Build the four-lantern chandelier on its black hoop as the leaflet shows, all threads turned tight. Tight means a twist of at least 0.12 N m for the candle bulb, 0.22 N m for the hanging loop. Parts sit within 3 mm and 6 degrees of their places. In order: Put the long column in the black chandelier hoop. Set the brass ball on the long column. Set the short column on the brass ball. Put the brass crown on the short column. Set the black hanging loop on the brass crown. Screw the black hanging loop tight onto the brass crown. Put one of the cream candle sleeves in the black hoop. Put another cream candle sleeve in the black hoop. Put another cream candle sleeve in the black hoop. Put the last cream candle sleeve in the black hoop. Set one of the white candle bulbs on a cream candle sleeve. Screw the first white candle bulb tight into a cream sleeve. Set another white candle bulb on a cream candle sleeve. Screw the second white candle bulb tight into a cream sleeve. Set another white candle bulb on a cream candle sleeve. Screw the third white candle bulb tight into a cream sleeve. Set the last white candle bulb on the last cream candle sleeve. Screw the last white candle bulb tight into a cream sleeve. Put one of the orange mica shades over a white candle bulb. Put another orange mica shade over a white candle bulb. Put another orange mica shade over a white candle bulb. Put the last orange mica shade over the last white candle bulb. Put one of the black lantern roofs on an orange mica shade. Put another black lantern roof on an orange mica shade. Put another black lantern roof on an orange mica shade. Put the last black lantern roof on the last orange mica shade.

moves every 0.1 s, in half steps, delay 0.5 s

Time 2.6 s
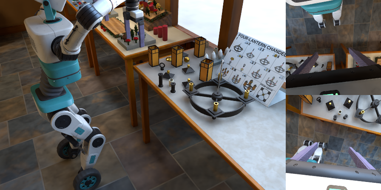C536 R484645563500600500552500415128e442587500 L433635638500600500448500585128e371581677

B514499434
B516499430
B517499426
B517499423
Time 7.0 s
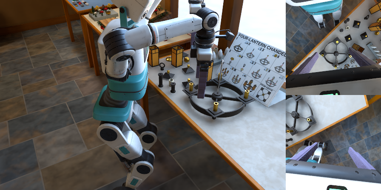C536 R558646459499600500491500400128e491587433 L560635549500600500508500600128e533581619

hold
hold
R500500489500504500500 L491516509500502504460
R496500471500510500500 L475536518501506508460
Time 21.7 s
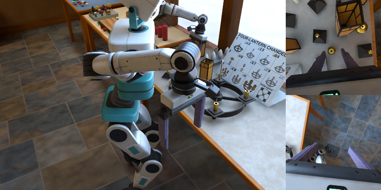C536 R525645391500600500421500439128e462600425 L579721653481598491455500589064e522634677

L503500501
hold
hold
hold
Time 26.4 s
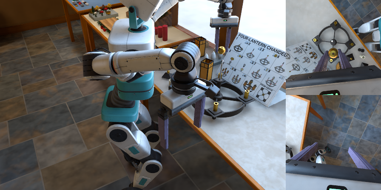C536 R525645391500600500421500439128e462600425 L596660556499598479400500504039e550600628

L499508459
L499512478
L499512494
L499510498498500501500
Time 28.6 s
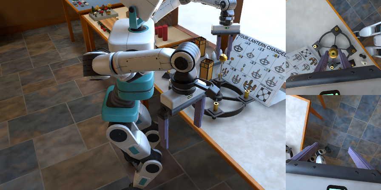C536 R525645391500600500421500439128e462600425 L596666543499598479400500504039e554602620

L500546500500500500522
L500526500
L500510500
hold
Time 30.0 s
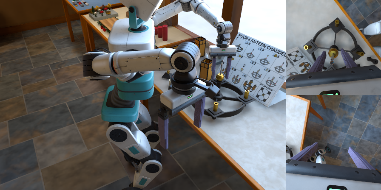C536 R525645391500600500421500439128e461600424 L596693543499598479400500504061e558612620

L443504559493540503500
L428518555494538505500e475514566
L413534550495536504500e473516565
L401544547495536504500e472524563
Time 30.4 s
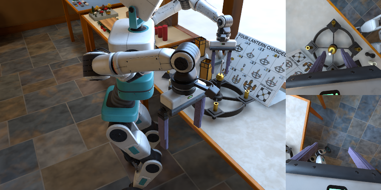C536 R525645391500600500421500439128e461600424 L594685549495597476402500520061e556612629

L394552542494534507500e474530558
L394558537494532507500e476532548
L396562532494530507500
L400564526495530509500
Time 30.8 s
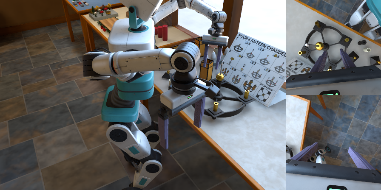C536 R525645391500600500421500439128e462600424 L581687561486595473412500548054e550615645

L410562519495528509500
L425556514494524507500
L447540509496516506500
L469526503500510504500e505510498
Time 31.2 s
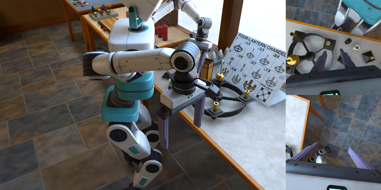C536 R525645391500600500421500439128e462600424 L558699570476594474427501568054e545622657

L486512502e505498496
hold
L500500500
L502500499498500501500
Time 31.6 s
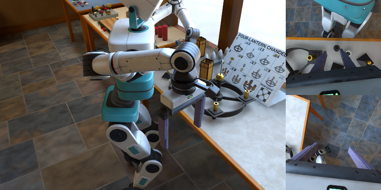C536 R525645391500600500421500439128e462600424 L539711574467591476442500581054e543630660

hold
L500500500
L499502498
L497516497
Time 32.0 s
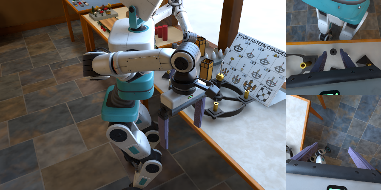C536 R525645391500600500421500439128e461600424 L537714574465591477444500583054e544630660

L494532496
L491536495
L493532494502500499460
L496520495502500499460
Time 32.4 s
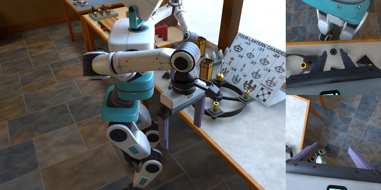C536 R525645391500600500421500439128e461600424 L537714574464590476444500583054e544630660

L499506498499500498460
L500500500
L500500500500500500460
L500500500500500500469
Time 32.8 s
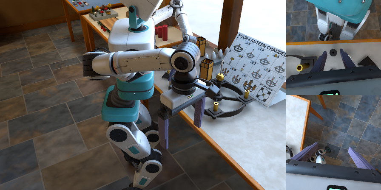C536 R525645391500600500421500439128e461600424 L535720573464590476444500583054e546633658

hold
hold
hold
hold
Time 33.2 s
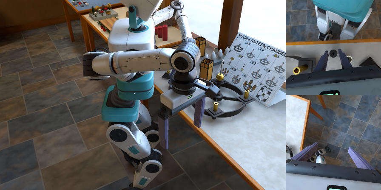C536 R525645391500600500421500439128e461600424 L535722573465591476444500583029e546634658

hold
L502480499500496500500
L507456497500490500500
L527428488500478500500e484462509
L548408480501468502500e484452507
L565396475501462502500e486452502
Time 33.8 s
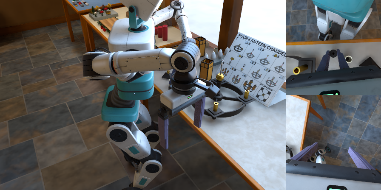C536 R525645391500600500421500439128e461600424 L535722573465591476444500583029e546634658

L574394471500460500500e492456493
L582396467500462500500e499458487
L584400466500462500500e503458479
L585402466500462500500e505454472
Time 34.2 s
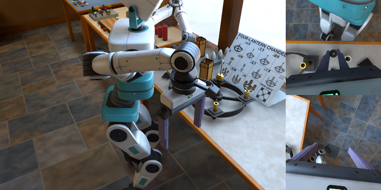C536 R525645391500600500421500439128e461600424 L539710571468591473435500576029e543626660

L587402465499460498500e507454466
L589404464499460498500e509456461
L590406466499462498500e510456454
L583414469499464498500e508458450
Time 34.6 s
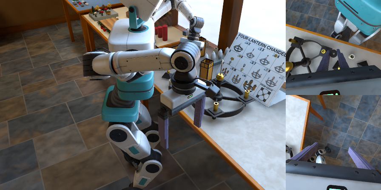C536 R525645391500600500421500439128e461600425 L556687565477591465415499553029e543617657

L571424472499468498500e507464453
L552444479499478498500e506474464
L532466488499486498500
L515484495
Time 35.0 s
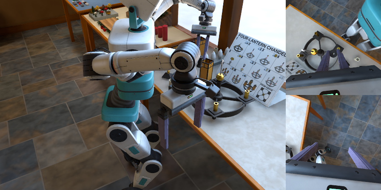C536 R525645391500600500421500439128e461600425 L575666557488591460404499526029e545607647

hold
hold
hold
hold
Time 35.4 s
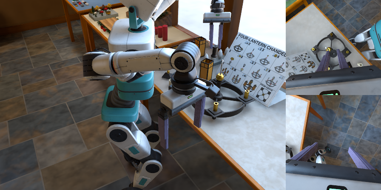C536 R525645391500600500421500439128e461600424 L589651552497591458400500506029e546601639

L508500488
L517500475
L523502463
L526504460
L519508469
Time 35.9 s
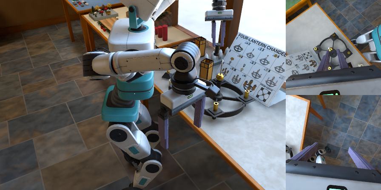C536 R525645391500600500421500439128e461600424 L590650551498591458400500504029e546601639

L510510484
L505510496
L500508500
L500510500
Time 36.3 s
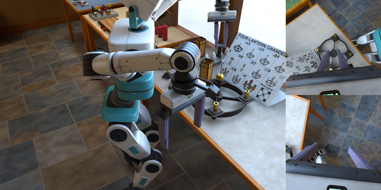C536 R525645391500600500421500439128e461600424 L594650545498591458400500505029e550601631

L500512500
hold
hold
hold
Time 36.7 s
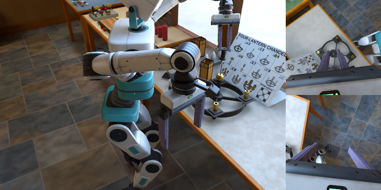C536 R525645391500600500421500439128e461600424 L596653542498591458400500505029e551602629

L500522500
L500548500
L500570500e507522510
L501580502e509524509
